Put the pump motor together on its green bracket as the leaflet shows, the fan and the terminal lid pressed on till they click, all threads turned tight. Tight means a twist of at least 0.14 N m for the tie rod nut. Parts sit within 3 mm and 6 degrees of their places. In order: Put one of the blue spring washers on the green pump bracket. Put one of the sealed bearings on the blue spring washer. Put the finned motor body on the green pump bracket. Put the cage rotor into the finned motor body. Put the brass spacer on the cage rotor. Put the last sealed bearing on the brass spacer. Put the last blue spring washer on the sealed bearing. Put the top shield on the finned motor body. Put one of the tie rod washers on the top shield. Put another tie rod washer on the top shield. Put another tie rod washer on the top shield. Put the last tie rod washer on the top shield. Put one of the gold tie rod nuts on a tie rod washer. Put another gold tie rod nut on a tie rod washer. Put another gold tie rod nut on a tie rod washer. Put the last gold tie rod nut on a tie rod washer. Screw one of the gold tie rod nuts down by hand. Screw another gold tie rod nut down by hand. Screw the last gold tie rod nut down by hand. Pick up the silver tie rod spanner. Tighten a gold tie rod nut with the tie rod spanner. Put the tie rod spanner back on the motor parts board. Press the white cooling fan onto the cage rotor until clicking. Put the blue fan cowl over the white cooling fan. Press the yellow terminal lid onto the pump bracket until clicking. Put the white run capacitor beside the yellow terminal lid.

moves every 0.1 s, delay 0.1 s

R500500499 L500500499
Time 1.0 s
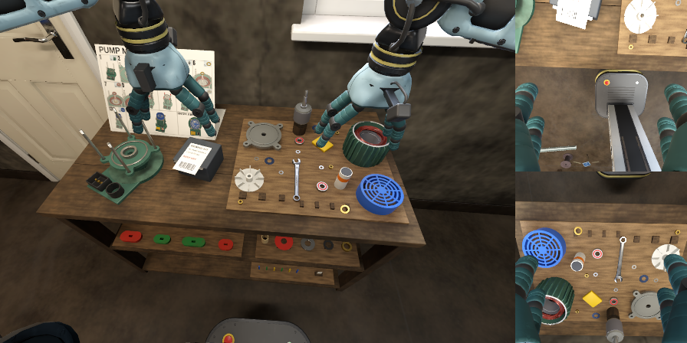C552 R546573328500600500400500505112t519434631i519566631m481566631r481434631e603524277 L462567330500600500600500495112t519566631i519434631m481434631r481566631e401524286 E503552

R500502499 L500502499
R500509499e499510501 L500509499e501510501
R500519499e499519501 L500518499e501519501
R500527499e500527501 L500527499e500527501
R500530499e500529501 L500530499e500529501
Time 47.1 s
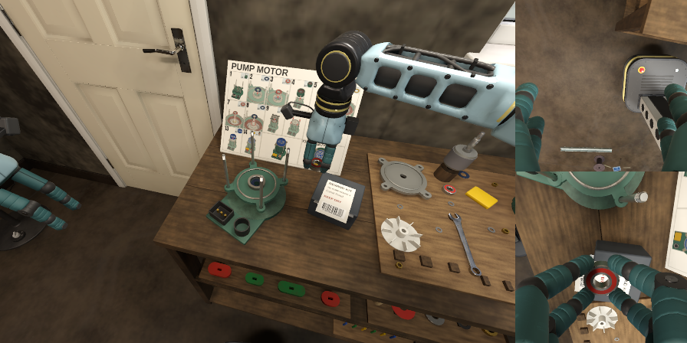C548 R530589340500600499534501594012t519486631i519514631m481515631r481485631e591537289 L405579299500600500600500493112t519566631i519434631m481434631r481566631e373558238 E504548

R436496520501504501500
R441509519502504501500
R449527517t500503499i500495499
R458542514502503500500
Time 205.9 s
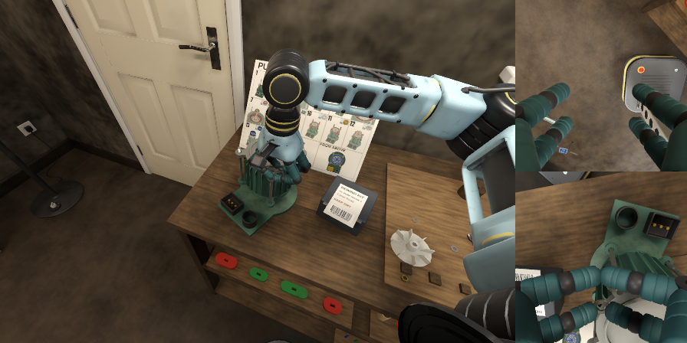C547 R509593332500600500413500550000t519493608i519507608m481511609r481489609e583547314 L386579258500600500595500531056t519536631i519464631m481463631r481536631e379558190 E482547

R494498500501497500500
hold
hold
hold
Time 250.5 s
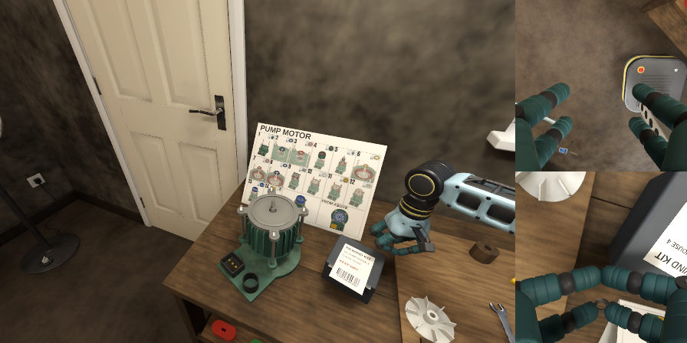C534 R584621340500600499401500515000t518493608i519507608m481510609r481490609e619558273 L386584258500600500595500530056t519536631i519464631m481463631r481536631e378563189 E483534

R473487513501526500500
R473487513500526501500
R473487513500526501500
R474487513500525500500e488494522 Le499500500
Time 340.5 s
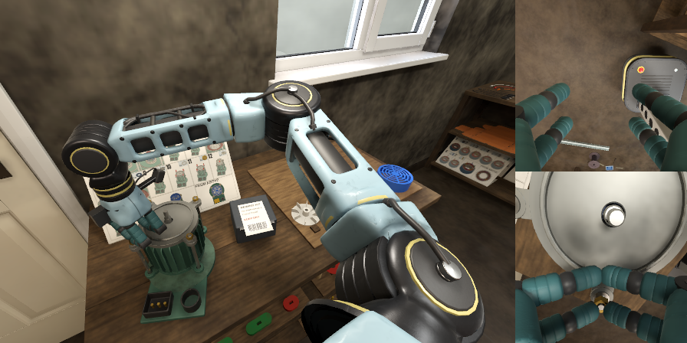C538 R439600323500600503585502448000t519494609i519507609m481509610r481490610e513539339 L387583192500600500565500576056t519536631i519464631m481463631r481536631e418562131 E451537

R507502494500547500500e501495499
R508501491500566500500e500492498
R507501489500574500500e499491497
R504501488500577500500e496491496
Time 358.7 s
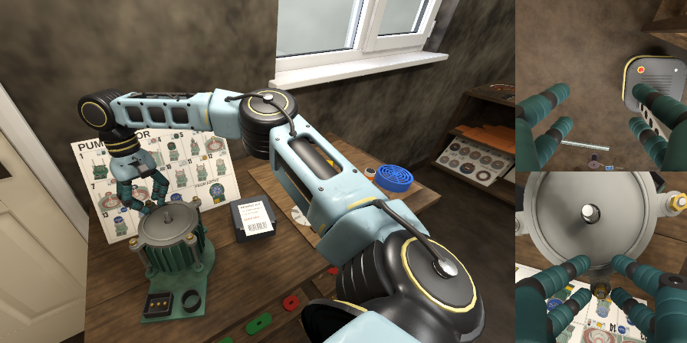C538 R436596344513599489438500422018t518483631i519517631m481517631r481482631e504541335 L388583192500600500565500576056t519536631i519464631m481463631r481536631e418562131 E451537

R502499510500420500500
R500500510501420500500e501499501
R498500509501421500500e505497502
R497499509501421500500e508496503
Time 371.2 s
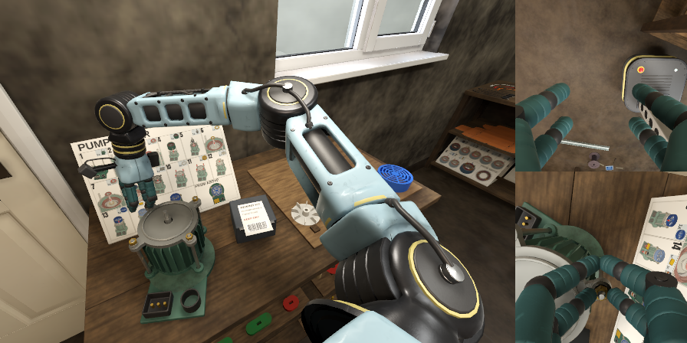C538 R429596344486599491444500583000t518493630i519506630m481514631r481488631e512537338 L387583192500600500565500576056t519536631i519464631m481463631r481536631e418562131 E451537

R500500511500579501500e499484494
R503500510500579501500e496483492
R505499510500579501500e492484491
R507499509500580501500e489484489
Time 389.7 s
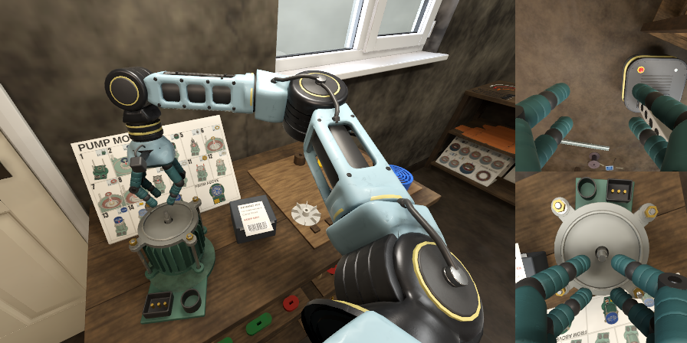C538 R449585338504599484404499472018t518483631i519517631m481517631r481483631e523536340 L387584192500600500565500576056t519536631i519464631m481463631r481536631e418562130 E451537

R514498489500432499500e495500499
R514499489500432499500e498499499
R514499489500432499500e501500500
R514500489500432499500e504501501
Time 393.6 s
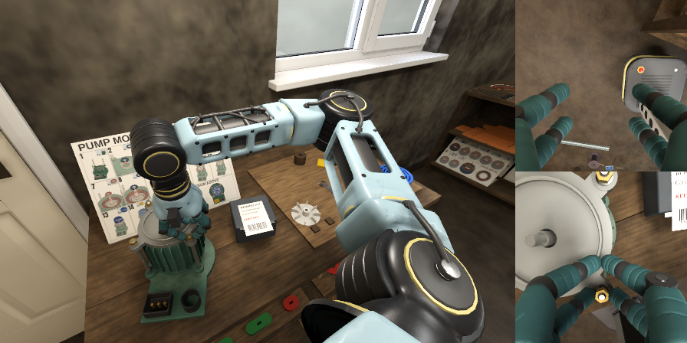C538 R463596326498598517599500514000t518493631i519507631m481515631r481487632e536544343 L387583192500600500565500576056t519536631i519464631m481463631r481536631e418562131 E451537

R505500500500524500500t500501498i500496497m500495498r500508497e495495499
R508500499500547500500t500501499
R510500497500566500500m500496499r500507498
R511500496500575500500
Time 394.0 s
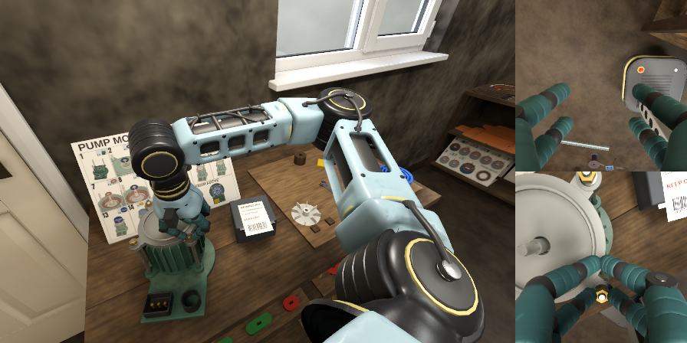C538 R464596326501598517600500494000t518493630i519506630m481514631r481488631e535543343 L387583192500600500565500576056t519536631i519464631m481463631r481536631e418562131 E451537

R510500494500578500500i500497499e491496499
R509500493500579500500e494496499
R507500491500579500500e496496499
R505500490500579499500e497497499
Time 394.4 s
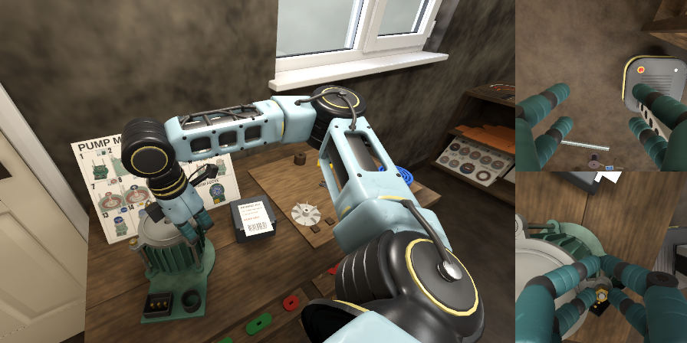C538 R467596325512599512571500429000t518493630i519506630m481514631r481488632e533542343 L387584192500600500565500576056t519536631i519464631m481463631r481536631e418562131 E451537

R503500489500579499500
R501500489500579499500
R498500489500580500500
R496500490500580500500e509499500
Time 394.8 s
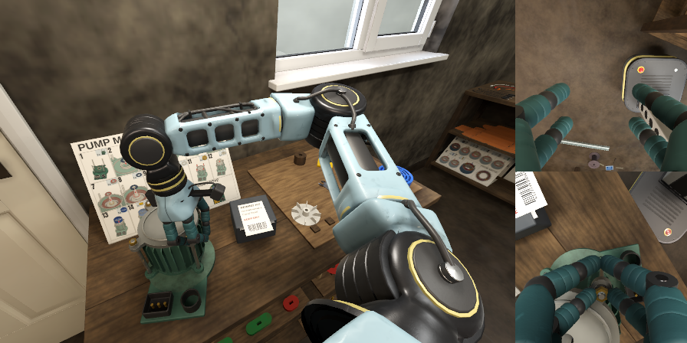C538 R468596321517599497481500402000t518493630i519506630m481513631r481488632e533542343 L387583192500600500565500576056t519536631i519464631m481463631r481536631e418562130 E451537

R494500491499580500500e513499500
R492499493499579500500e513496499
R491500495499579500500
R490500498500579501500
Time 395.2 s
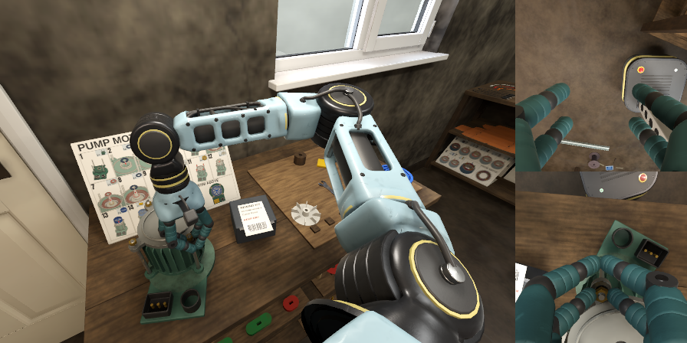C538 R466596318508599485412500452000t518493630i519506630m481513631r481488632e536541343 L387583192500600500565500576056t519536631i519464631m481463631r481536631e418562130 E451537

R490500500500580501500
R490500502500580501500e513496498
R491500504499580501500
R492500506499579501500
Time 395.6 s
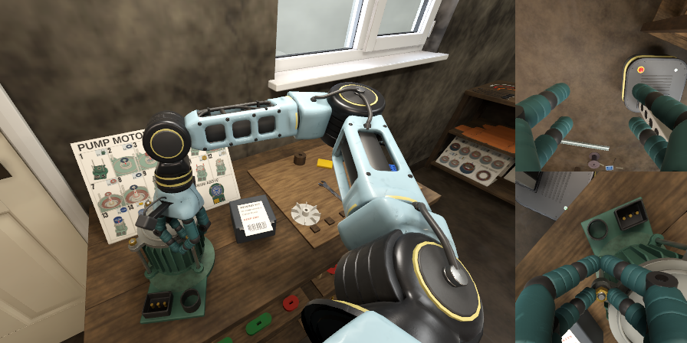C538 R462596318494599485407500537000t518493630i519506630m481513631r481488632e540541343 L387583192500600500565500576056t519536631i519464631m481463631r481536631e418562131 E451537

R494500508499579501500
R496499509500579501500e504493498
R498500510500580501500e500489497
R501500510500580501500
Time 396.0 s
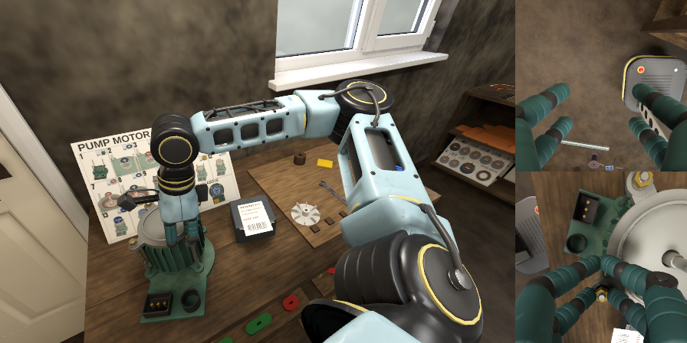C538 R460596320484599495468500595000t518493630i519506630m481513631r481488632e542539342 L387583192500600500565500576056t519536631i519464631m481463631r481536631e418562131 E451537

R503500510500580501500
R505500509500576501500
R504499507501555500500e491490498
R503500504501532500500
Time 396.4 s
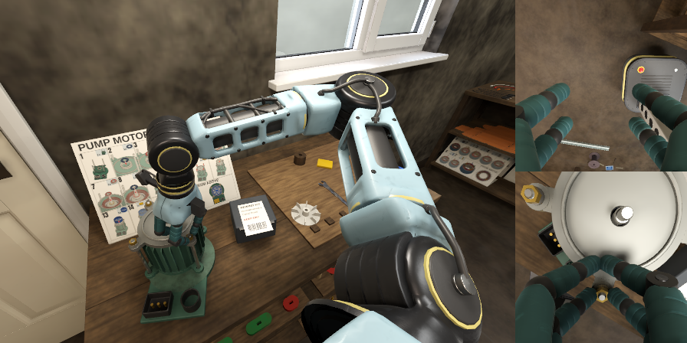C538 R460596324485599507543500590000t518493630i519506630m481514631r481488632e541536341 L387583192500600500565500576056t519536631i519464631m481463631r481536631e418562131 E451537

hold
hold
hold
hold
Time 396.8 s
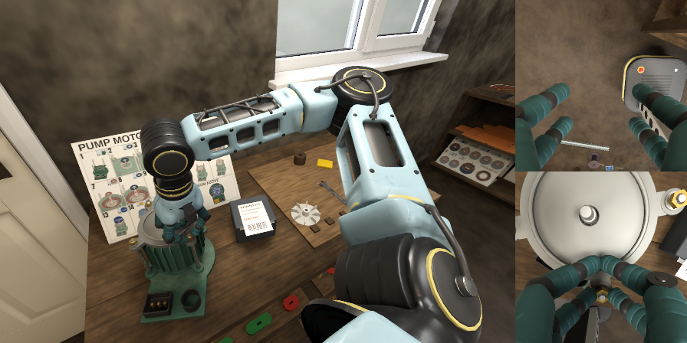C538 R461597325488598513573500568000t518493630i519506630m481514631r481488632e540535341 L387583192500600500565500576056t519536631i519464631m481463631r481536631e418562131 E451537

hold
hold
hold
hold
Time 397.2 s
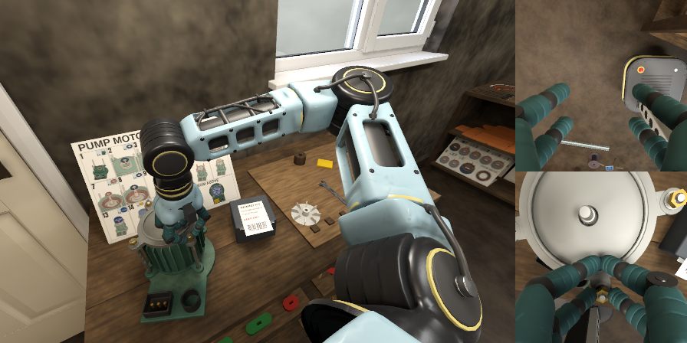C538 R461597325488598513574500568000t518493630i519506630m481514631r481488632e540534341 L387583192500600500565500576056t519536631i519464631m481463631r481536631e418562131 E451537

hold
hold
hold
hold
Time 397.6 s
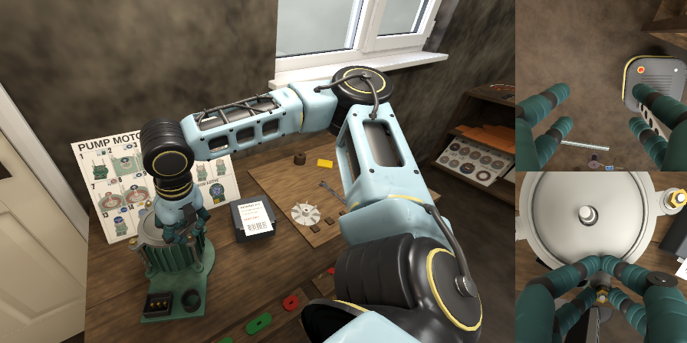C538 R461597325488598513574500568000t518493630i519506630m481514631r481488632e540534341 L387583192500600500565500576056t519536631i519464631m481463631r481536631e418562131 E451537

hold
Rt500501500i500498499r500506498
Rt500497500i500502500m500498499r500502498
R501499500t500493501i500508501m500502500r500497499
Rt500491501i500510501m500503500r500495500
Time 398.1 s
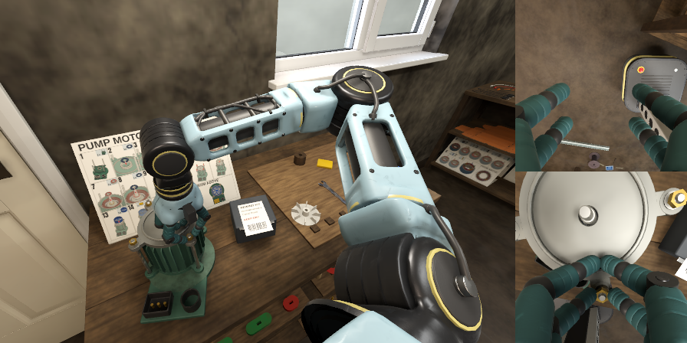C538 R461597325488598513574500568000t518492630i519507630m481514631r481488632e540534341 L387583192500600500565500576056t519536631i519464631m481463631r481536631e418562131 E451537

R501499500m500503500r500495500
Ri500505500r500497500
Rm500501500
hold
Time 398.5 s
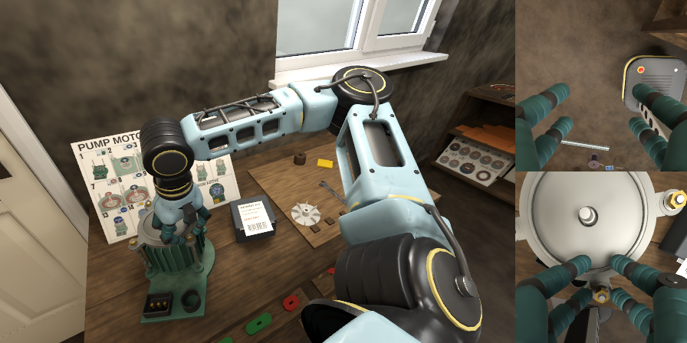C538 R461596325488598513573500568017t518483631i519516631m481517631r481483631e540534341 L387583192500600500565500576056t519536631i519464631m481463631r481536631e418562131 E451537

R501499499500491500500
R499498496500469500500
R498496494500446500500
R497497492500431500500e509509502
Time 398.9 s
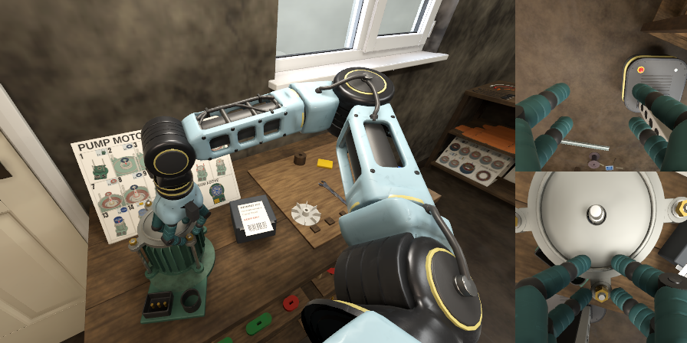C538 R460596324487599511561499580018t518483631i519517631m481517631r481483631e540535341 L387583192500600500565500576056t519536631i519464631m481463631r481536631e418562131 E451537

R499498491500424500500e507509502
R500499490499422500500e505508502
R503499490499421501500e502508502
R505500490499420501500
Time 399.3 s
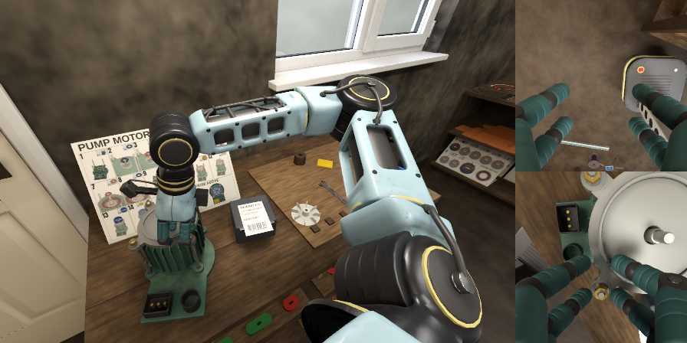C538 R460595321484599498483500599018t518483631i519517631m481517631r481483631e543538342 L387583192500600500565500576056t519536631i519464631m481463631r481536631e418562131 E451537

R507499491500420501500
R508500493500420500500
R510500494500421500500e489504502
R510500496500421500500e485501501
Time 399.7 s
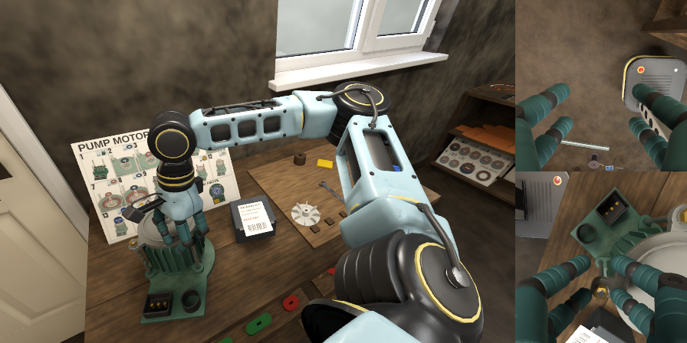C538 R462596318491599486414500550018t518483631i519517631m481517631r481483631e542541342 L387584192500600500565500576056t519536631i519464631m481463631r481536631e418562131 E451537

R511499498499421500500e485501501
R511499501499420499500e484501501
R511500503500420499500e484501501
R510500505500420500500e484500500
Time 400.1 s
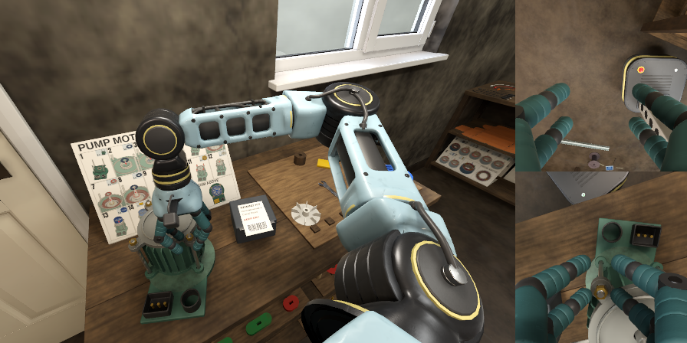C538 R465595318504599483403500477018t518483631i519517631m481517631r481483631e538541343 L387583192500600500565500576056t519536631i519464631m481463631r481536631e418562131 E451537

R508500507500421500500e486500500
R507500509500421500500e488501500
R505499509500421499500e490501500
R503499510501421499500e493501500
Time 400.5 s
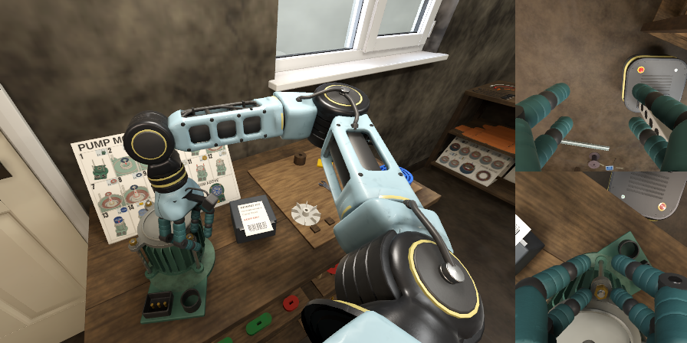C538 R468596320516599494465500406018t518483631i519517631m481517631r481483631e534541343 L387583192500600500565500576056t519536631i519464631m481463631r481536631e418562131 E451537

R500500510501421500500e495501500
R498500509501420500500e498501500
R496500508500420500500e503502501
R494499507500420500500e505503501
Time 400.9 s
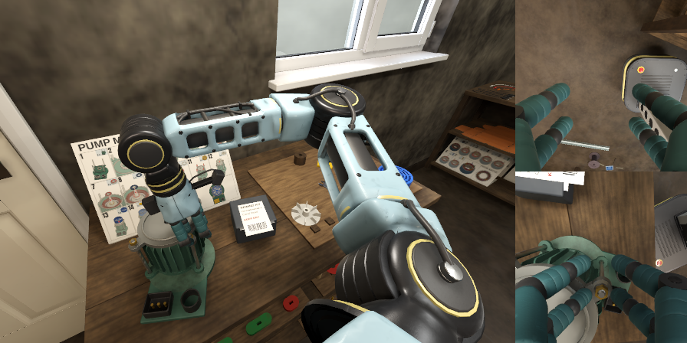C538 R468596324515599508550500413018t518483631i519517631m481517631r481483631e532542343 L387583192500600500565500576056t519536631i519464631m481463631r481536631e418562131 E451537

R493499506501421500500e508504501
R492499504501421500500e510504501
R493500502501430500500e511505501
R495502501501452500500e508505501
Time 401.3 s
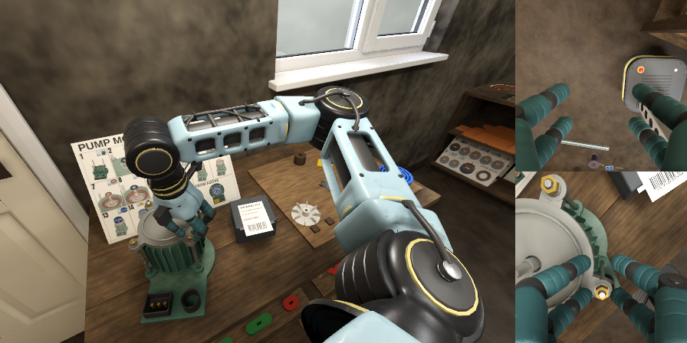C538 R465596326503599517598500482018t518483631i519517631m481517631r481483631e534543343 L387584192500600500565500576056t519536631i519464631m481463631r481536631e418562131 E451537

R498504501e504502500
R500503501500490500500e501502500
hold
hold
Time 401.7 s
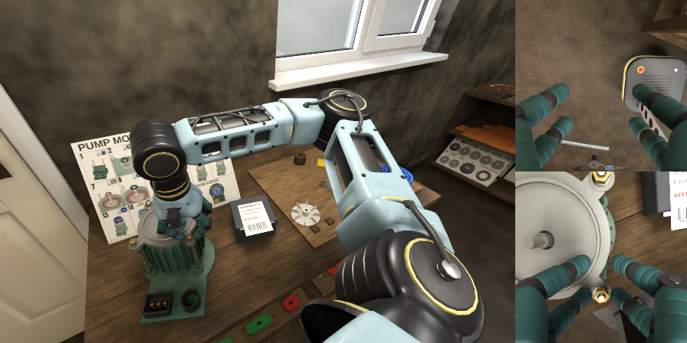C538 R463596326498598518599500513018t518483631i519517631m481517631r481483631e536544343 L387583192500600500565500576056t519536631i519464631m481463631r481536631e418562131 E451537

R501500499
hold
hold
hold
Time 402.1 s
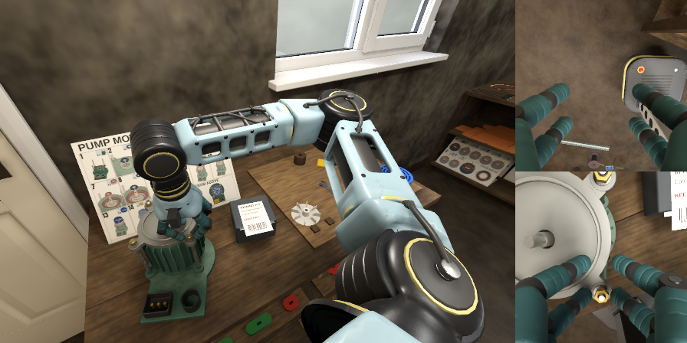C538 R463596326498598517599500513018t518483631i519517631m481517631r481483631e536544343 L387583192500600500565500576056t519536631i519464631m481463631r481536631e418562131 E451537

hold
hold
hold
Rt500506500i500495500m500495500r500505500
hold
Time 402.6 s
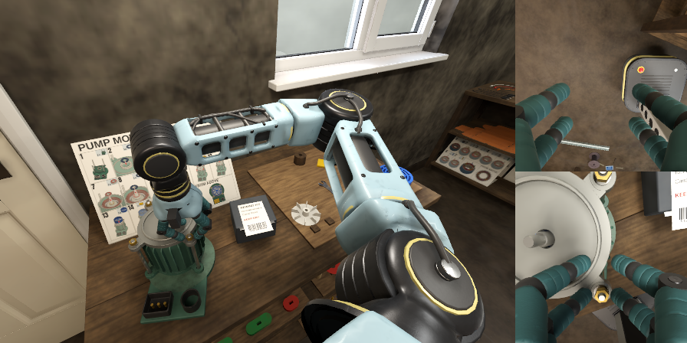C538 R463597326498598517599500513018t518483631i519517631m481517631r481483631e536544343 L387583192500600500565500576056t519536631i519464631m481463631r481536631e418562131 E451537

Rt500506500i500495500m500495500r500505500
Rt500506500i500495500m500500499
Rt500506500i500495500m500500499r500500499
Rt500505500i500495500
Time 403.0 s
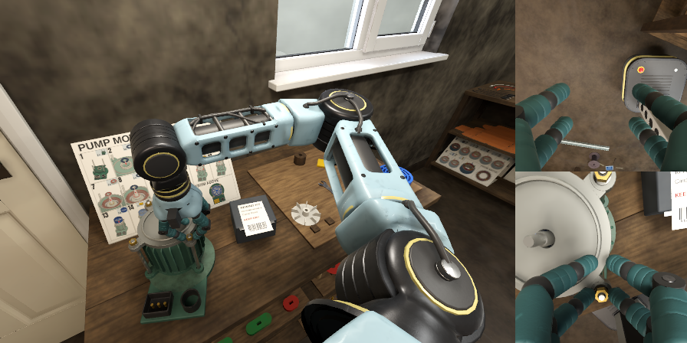C538 R463596326498598517599500513007t518490631i519512631m481515632r481486632e536544343 L387583192500600500565500576056t519536631i519464631m481463631r481536631e418562131 E451537

Ri500495500
Rt500503499i500497499m500496499r500504499
R503499500500511500500t500509495i500487493m500486495r500515495
R506499500500534500500t500515491i500478487m500477489r500524489
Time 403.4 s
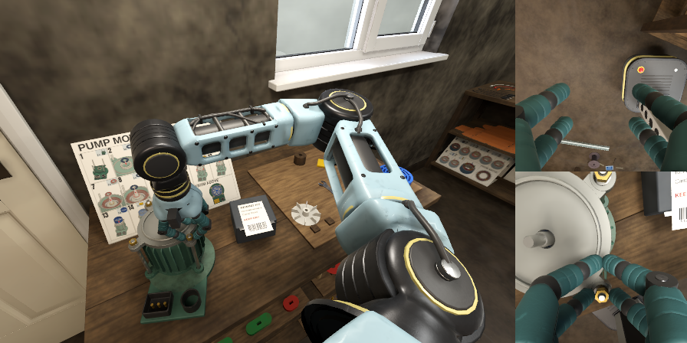C538 R463597326498598517599500513000t518494632i519508632m481515631r481486631e536544343 L387583192500600500565500576056t519536631i519464631m481463631r481536631e418562131 E451537

R509500499500556500500t500518489i500474483m500473485r500528484e490496499
R510500497500570500500t500517490r500527485e490494499
R510499495500576500500m500475486
R509499493500578500500r500526485
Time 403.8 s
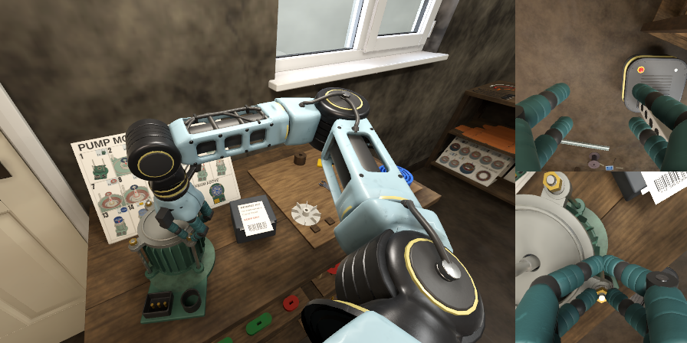C538 R465597326506599516594500466000t518497630i519507630m481512630r481489630e534543343 L387583192500600500565500576056t519536631i519464631m481463631r481536631e418562131 E451537

R508499492500579500500t500514492i500478486m500477488r500524487
R506499490500579500500t500507495i500487492m500486494r500515493e496498499
R504499489500579499500t500500499i500497498m500496499r500505498e499496499
R501499489500579499500t500499500i500500499m500498499r500503499
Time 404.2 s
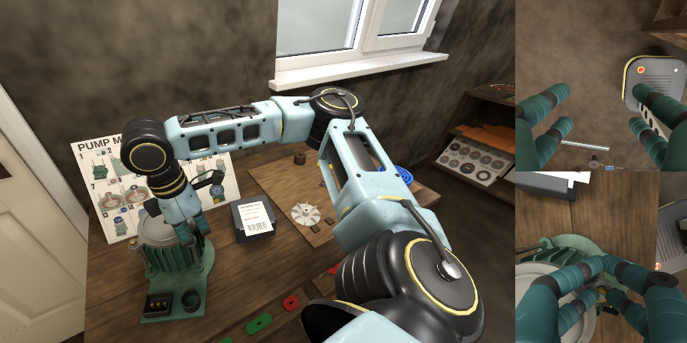C538 R468597323516599506535500407000t518496630i519507630m481512630r481489630e532543343 L387583192500600500565500576056t519536631i519464631m481463631r481536631e418562130 E451537

R499499489500580500500
R497500490500580500500
R495500491500580500500i500498499e511499500
R494499493499579500500t500506496i500489495m500488495r500514494e514499500
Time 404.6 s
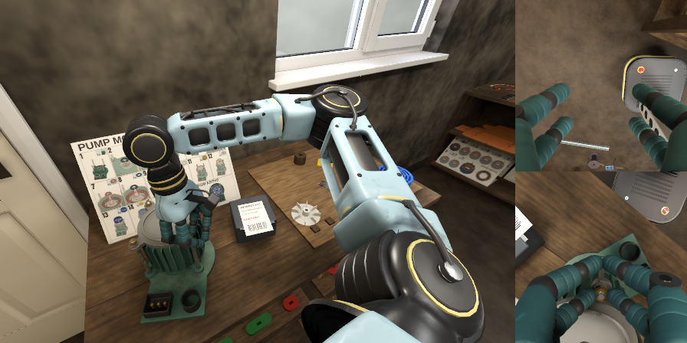C538 R468596320516599494461500408000t518494630i519508630m481513630r481487631e534542343 L387583192500600500565500576056t519536631i519464631m481463631r481536631e418562131 E451537

R492499495499579500500t500513492i500480488m500478489r500523488e514497499
R491499497499579501500t500509495i500486492m500484493r500518492e515498499
R491499499500579501500t500501500i500497498m500495498r500507497e515499499
R491499501500579501500t500498501i500501501m500498500r500504499e515499499
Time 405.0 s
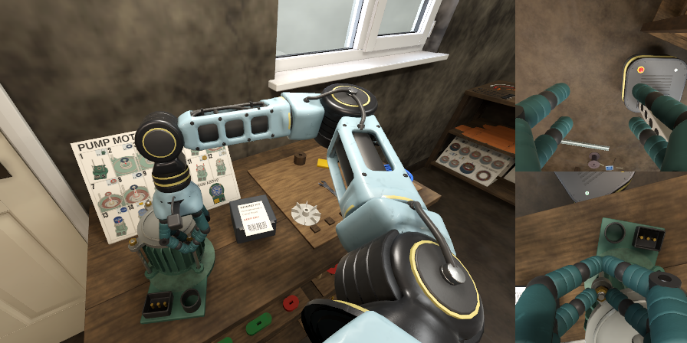C538 R465596318504599484402500481000t518496629i519507629m481512630r481488631e538542343 L387583192500600500565500576056t519536631i519464631m481463631r481536631e418562131 E451537

R491499503499580501500i500501500e513497498
R492499505499580501500i500499500m500497499e510494497
R494499507499580501500t500503499i500496498m500494498r500508497
R495499509500579501500t500510495i500485492m500483492r500519491
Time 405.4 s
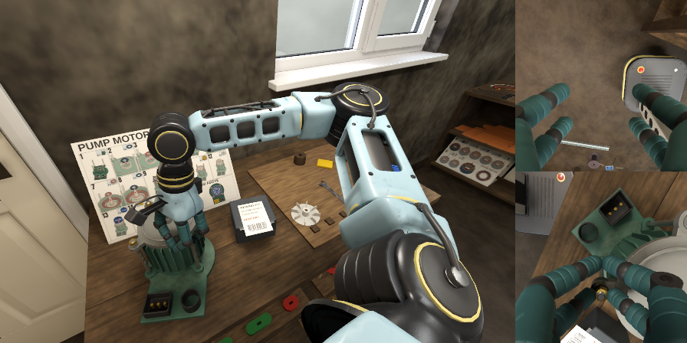C538 R461596319489599487423500563000t518494630i519509630m481513631r481487631e542541342 L387583192500600500565500576056t519536631i519464631m481463631r481536631e418562131 E451537

R497500509500579501500t500516490i500477485m500474485r500528484
R499499510500579501500t500510495i500484492m500481491r500521490e497491498
R502499510500579501500t500502499i500494498m500492497r500511496e495490498
R504499510500580500500t500497502i500502501m500499500r500504499e490486497
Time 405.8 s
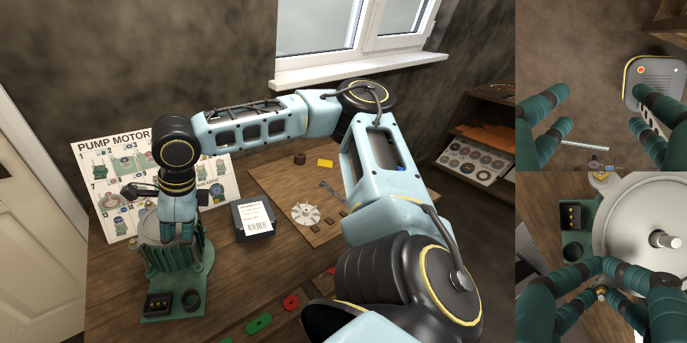C538 R460596322483599500498500600000t518496628i519507628m481511630r481488631e543539342 L387583192500600500565500576056t519536631i519464631m481463631r481536631e418562131 E451537

R505499508500569500500t500497501r500504498
R504500505500546500500
Rt500502498i500497498m500494497r500508496
Rt500510495i500486492m500483492r500518491
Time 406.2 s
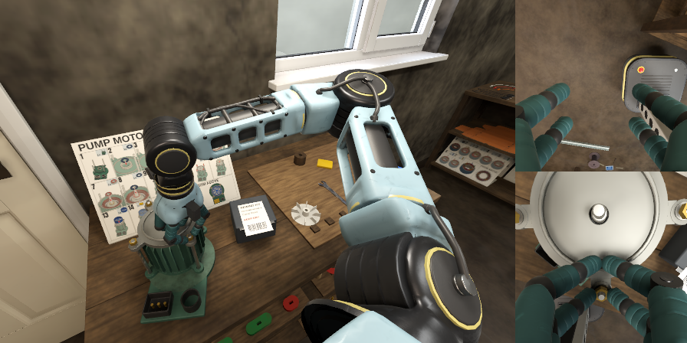C538 R461596325487599511568500574000t518493630i519509630m481513631r481487631e541536341 L387584192500600500565500576056t519536631i519464631m481463631r481536631e418562131 E451537

R501499501501503500500t500516491i500477486m500474486r500527485
R501499500t500513493i500481489m500477488r500524487
Rt500505497i500491495m500487494r500515493
Rt500499501i500501500m500497499r500505498
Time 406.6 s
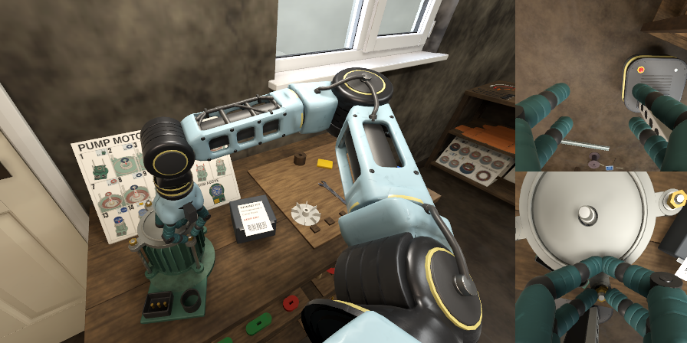C538 R461596325488599513573500568000t518496628i519506628m481512630r481489630e540535341 L387583192500600500565500576056t519536631i519464631m481463631r481536631e418562131 E451537

Rt500497502i500503502m500504502r500497502
Rt500498501i500502501
hold
Rt500501499i500497499m500502501r500499501
Rt500498500i500501500m500504501r500496501
Rt500491502i500507502m500508503r500491503
Rt500488502i500511502m500510503r500489503
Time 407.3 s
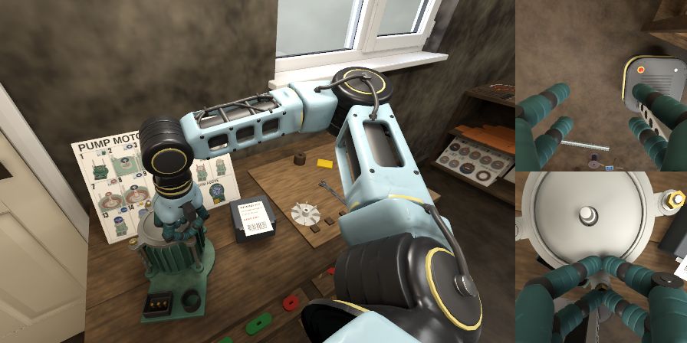C537 R461596325489598513573500568000t518493629i519508629m481507628r481494628e540535341 L387584192500600500565500576056t519536631i519464631m481463631r481536631e418562131 E451537

Rt500491501i500509502m500511504r500488504
Rt500496500i500505501m500510504r500489503
Ri500501500r500495501
Rm500501500r500499500
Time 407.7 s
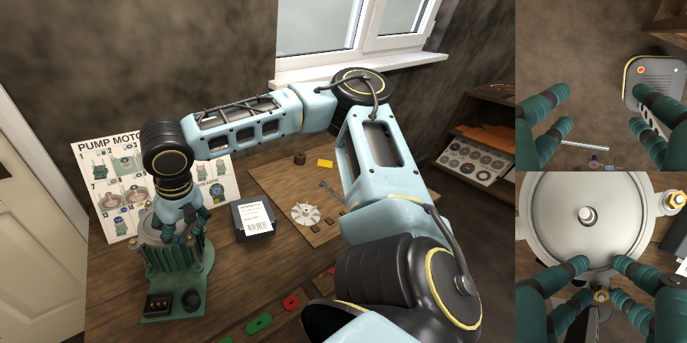C538 R461596325489598513573499568020t518482631i519518631m481517631r481483631e540535341 L387583192500600500565500576056t519536631i519464631m481463631r481536631e418562131 E451537

Rt500501500m500499499r500502500
R501498500
R501497500t500501500i500499500
hold
